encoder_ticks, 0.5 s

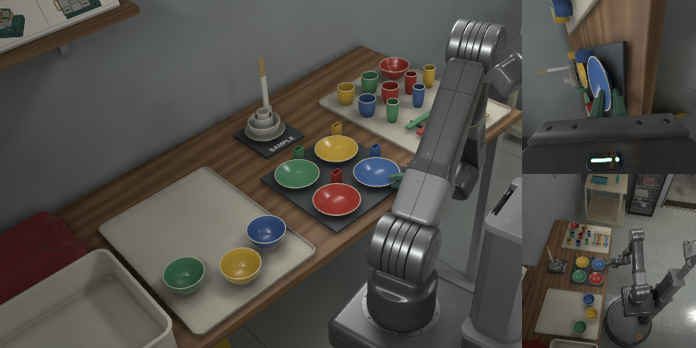R joints 83 57 102 94 57 -66, 296 -386 39, 86 -15 -49, -48 9 -87, 13. Torso joints 470. Base. Camera -329 764 1155, 54 -55 -63, -77 -63 -11
2998,2694,3213,3117,2694,1298,13,470,0,0,2048

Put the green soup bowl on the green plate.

3024,2511,3271,2961,2682,1434,53,470,0,0,2048
